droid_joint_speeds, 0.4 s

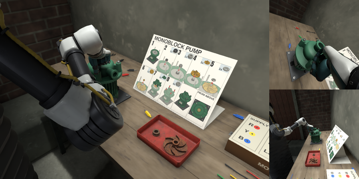R joints -11 38 120 18 -65 31, 415 -369 193, 9 -1 -100, 98 -17 9, 2, tips 17 34 107, 19 57 109, 7 45 63, -10 43 56, -22 42 51. Torso joints 443. Base. Camera -315 -439 592, 82 -9 -57, -12 -99 -1

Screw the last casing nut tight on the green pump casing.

[0.20, -0.49, -0.05, -0.66, -0.47, 0.42, 1.00, 0.000, 0.002, -0.002, -0.001, -0.005, -0.004, 0.000, 0.000, 0.000, 0.000, 0.000, 0.000, 0.000, 0.000, 0.000, 0.000, 0.000, 0.000, 0.000]
